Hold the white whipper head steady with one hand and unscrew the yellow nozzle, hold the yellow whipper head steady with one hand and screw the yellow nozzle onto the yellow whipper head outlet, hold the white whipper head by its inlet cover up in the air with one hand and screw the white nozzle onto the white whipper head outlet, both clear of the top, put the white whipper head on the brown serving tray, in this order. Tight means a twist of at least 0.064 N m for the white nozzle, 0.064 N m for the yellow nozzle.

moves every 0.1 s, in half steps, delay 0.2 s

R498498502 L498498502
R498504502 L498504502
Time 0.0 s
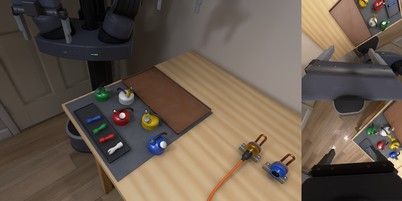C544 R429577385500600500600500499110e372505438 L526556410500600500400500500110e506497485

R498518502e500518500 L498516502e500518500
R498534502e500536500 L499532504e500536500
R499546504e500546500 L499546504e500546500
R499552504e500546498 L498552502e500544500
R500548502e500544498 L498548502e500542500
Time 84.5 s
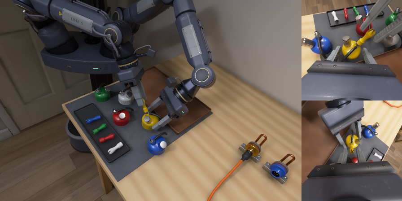C544 R503616365537587467479473406028e409555416 L511631358433571478470500595070e526547433

R449458499489462495500e421484480 L515444497509494490460
R430452490483442494500e388496468 L484436480515490481460
R413448484473428492500e368508468 L454434461521486470460
R405442484465420490500e359524472 L434436448527480463463
R405442486462418487500e362544475 L427450442528476459500
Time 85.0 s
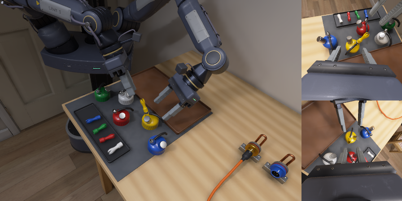C544 R492606366547583471502466406028e392550414 L517618358439576480466497594061e523542436

R407440485456420484500e373558479 L426470440526474457500
R405440484453424481500e383574483 L426492440524472456500
R405440484450428478500e400582489 L427512442520472457500
R409442485450434476500e420580492 L434524448515474460500
R415448487452442477500e440574494 L444534457512480466500
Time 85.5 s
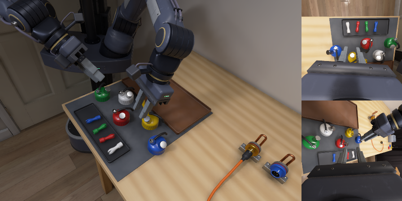C544 R468591361572568486552433446028e358561408 L499608343474596491444492583024e500539425

R438462492463460481500e464558496 L467538474507486477500
R462476495476474486500e482538496 L482544488
R486488499489488493500e497516497 L496540499500498498500
Re500506498 L502540502
L500536502
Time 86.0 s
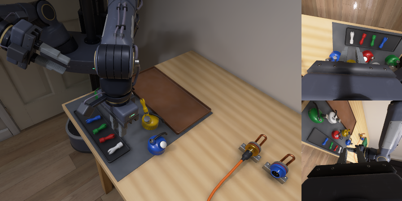C544 R449580358586551499551414498028e343576408 L487617333500600499431501572024e483549412

L500526502
L500516502
hold
hold
hold
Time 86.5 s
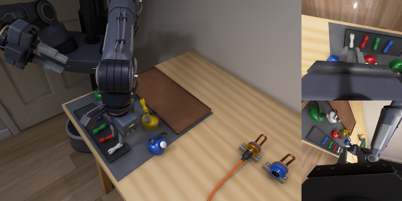C544 R449579358587550499550413501028e343577407 L487625333500600499431501572024e483551411

hold
hold
L502498502
R502498502
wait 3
L501504504
L501512504
L500522502
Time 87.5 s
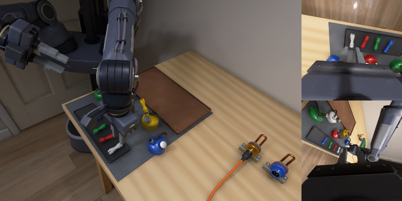C544 R449579358587550499550413501028e343576407 L487625333500600499431501572024e483551411

L500528502
L500530502
L499530504
L499526504
L500516502500498502500
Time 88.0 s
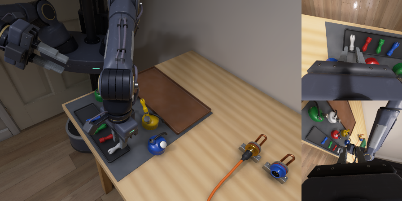C544 R449579358587550499550413501028e343576407 L487632333500600499431500572024e484553410

L500506502
L500500502500500500500
L500498502
L500498502500500500476
hold
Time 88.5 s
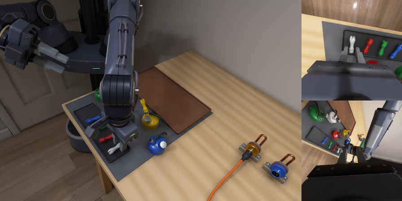C544 R449579358587550499550413501028e343576407 L487635333499600499431500572024e484554409

hold
hold
hold
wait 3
R505502505 L500488502
R515506506 L500476502
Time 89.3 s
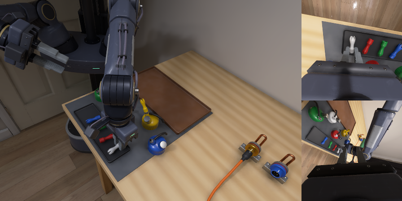C544 R449579358587550499550413501028e343576407 L487635333499600499431500572014e484554409

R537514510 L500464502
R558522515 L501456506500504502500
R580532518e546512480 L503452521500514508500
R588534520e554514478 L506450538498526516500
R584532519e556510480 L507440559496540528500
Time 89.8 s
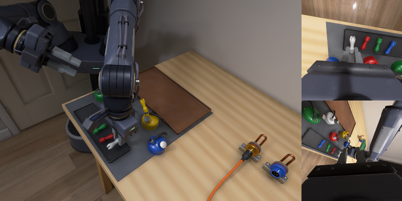C544 R458583360587550500550413501028e347577406 L487627334498600499432499574014e484552410

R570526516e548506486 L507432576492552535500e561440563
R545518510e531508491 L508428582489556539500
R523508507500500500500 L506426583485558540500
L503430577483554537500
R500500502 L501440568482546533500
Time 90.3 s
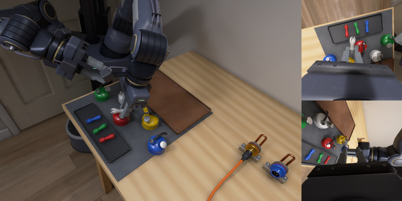C544 R476590363587550500550413500028e359579402 L489611351470595499470492595014e497537425

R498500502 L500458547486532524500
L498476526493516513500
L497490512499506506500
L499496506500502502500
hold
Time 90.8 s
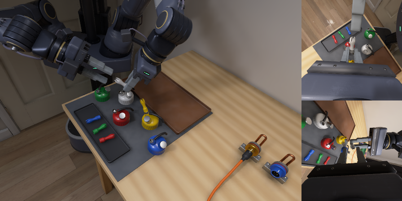C544 R477591363587550500550413501028e360579401 L489600363450587500500500600014e508530439

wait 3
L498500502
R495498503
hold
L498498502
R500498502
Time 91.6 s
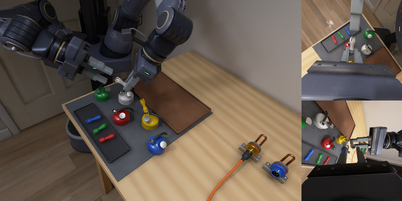C544 R477591363587550500550413501028e359579401 L489600363450587500501500600014e508530439

hold
R504498501500500502500
R508500502501500506500
R516504502500498510500
R522508501499498512500
R529512500500498510500
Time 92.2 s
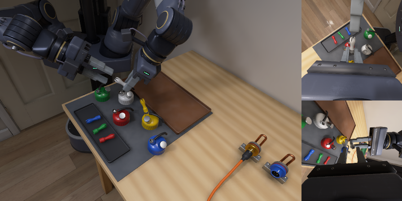C544 R477591363586552500552414500028e361578401 L489600363450587500501500600014e508530439

R529514500
R522516501
R516510504
R509504504
hold
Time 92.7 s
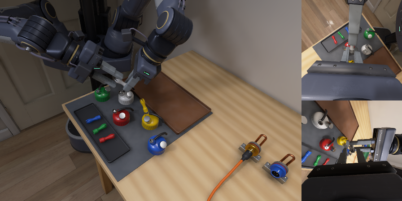C544 R484595363582557501557418501028e369576400 L489600363450587500501500600014e508530439

hold
R498498502500500500472
hold
hold
hold
hold
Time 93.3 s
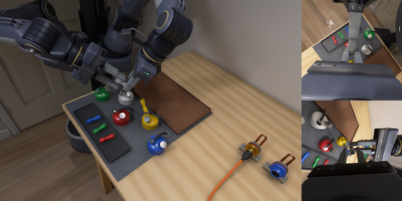C544 R486595363582557501557418501025e370577400 L489600363450587500501500600014e508530439

hold
hold
hold
L498496502500500500514
hold
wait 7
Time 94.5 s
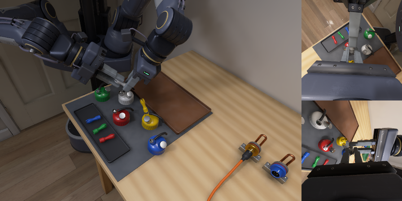C544 R486595363582557501557418501014e370577400 L489600363450587500501500600019e508530439

hold
R497496503498498500500 L502496502
R493494505494494501500 L505488503
R486488507479484501500 L510480502
R476480513460468505500 L514474503
R469474518445452508500e493498503 L512484509502506498500
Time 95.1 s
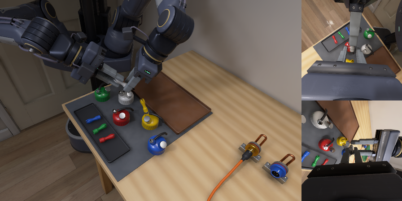C544 R485595363582558502558418506014e370577400 L490598363450587500501500600028e508530439

R465470521435442508500e496496501 L508506520509516496500
R462470522431436507500e496496501 L503540533517530496504
R464470525431434507500e498492502 L500572547526542494500
R468472525431430507500e502492502 L498588555532548495500
R471474526433430505500e504494501 L496582554531546497500
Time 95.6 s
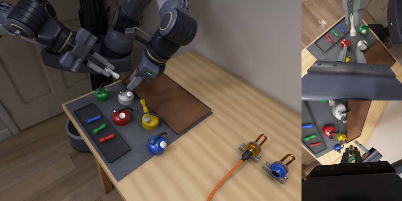C544 R477588368576565506542443571014e368575401 L493601368453587515516491598028e509533436

R475476529434428503500 L498562543525538498500
R478478532436426504500 L500536529515524499500
R483482531438424502500 L499516514506510499500
R489484532440424501500e518498500
R492488533443422499500e518502500
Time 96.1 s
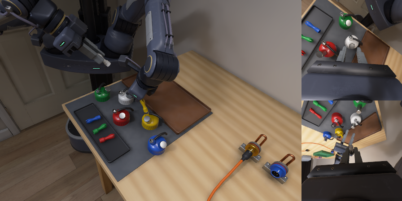C544 R470582375567573512484499599014e368573402 L493618378465581547545471584032e507542424

R496490536443420497500e521500499
R502492537445420498500e525500499
R505498540448420496500e527502498
R509500541450418495500e529502498
R511500541450416495500e533502499
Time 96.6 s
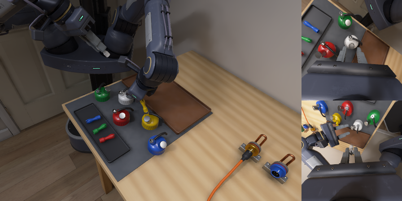C544 R469580383558580517426542553014e373572401 L493618378466581547545470584032e507542424

R514500544452416493500e537502500
R518504545455416492500e539502501
R519506543459418491500e539504501
R518506539465424492500e536502502
R514504530475440494500e532502503
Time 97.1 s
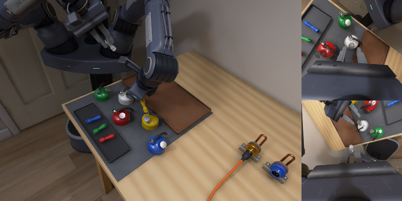C544 R474581394547585522421552468014e382572401 L493618378466581547545470584032e507542424

R506502520484464496500
R502500511493484496500
hold
hold
R498498502500500500500
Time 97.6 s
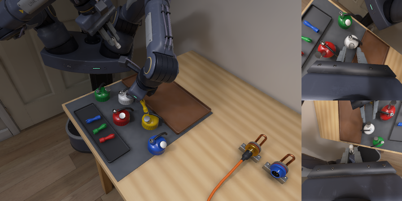C544 R476582400542587524442547433014e388573402 L493618378465581547545470584032e507542424

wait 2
L497504505
L494510509
L491516512
L488522516
L488526518
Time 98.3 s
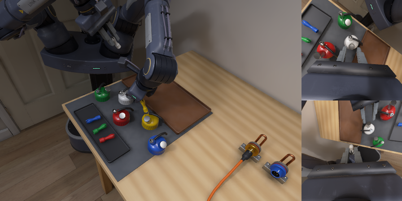C544 R476582399542587524442547433014e388573402 L492620379465581547545470584032e507542424

L488524516
L489518514
L491512510
hold
hold
